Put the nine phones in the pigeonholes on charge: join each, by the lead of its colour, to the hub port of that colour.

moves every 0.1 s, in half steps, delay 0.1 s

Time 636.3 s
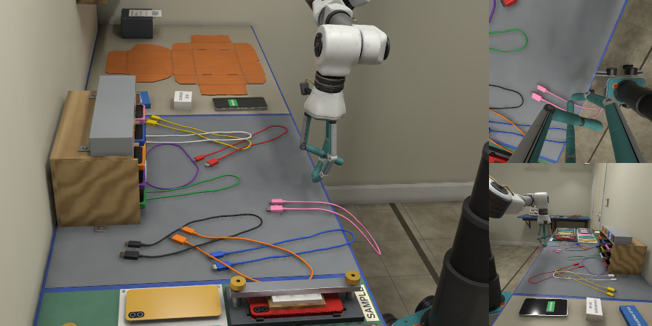C530 R544671536494600497600506499034t500554654i508505699m492504699e558600628

R384488537499468522500
R384490539499468522500
R386490539499468520500
R394488536499470520500
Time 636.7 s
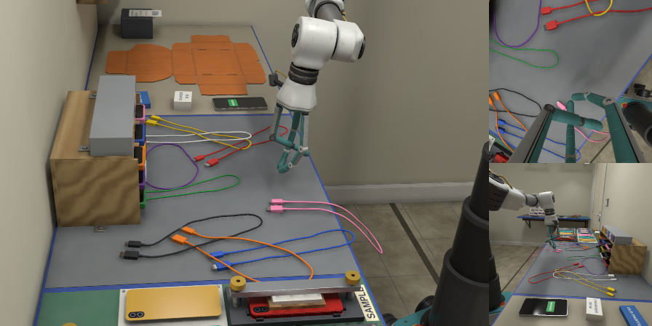C530 R526669542484599494597517516034t500554654i508505699m492504699e556594634

R406490532499472518500
R423490525498476516500
R436492521500482512500
R454492515499486510500
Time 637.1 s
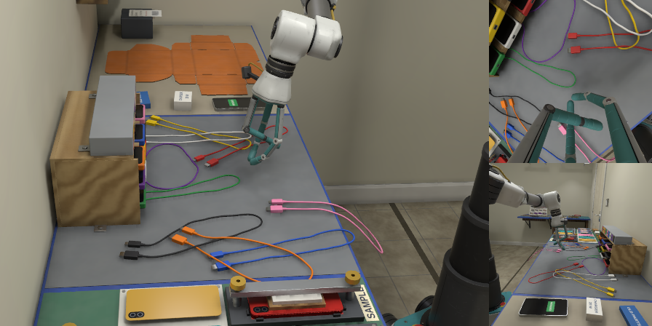C530 R510668547476597491592526530034t500554654i508505699m492504699e556588640

R467494511
R482496505
hold
R498498500500498502500
